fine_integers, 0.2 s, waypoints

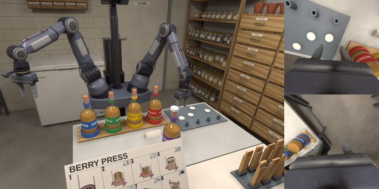R 280 -541 1032, 0 0 -100, -49 -87 0, 60. L 386 352 860, 0 0 -100, 20 -98 0, 56. Base. Camera 1269 -271 1447, -84 32 -43, 34 94 2
27998,-54118,103179,-30370,8031,58,6030,38620,35246,85958,31212,3220,-72,5604,0,0,0

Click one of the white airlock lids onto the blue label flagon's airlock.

28002,-54107,103180,-30377,8033,67,6030,38994,36438,81994,31185,3536,30,5604,-1,-2,-1
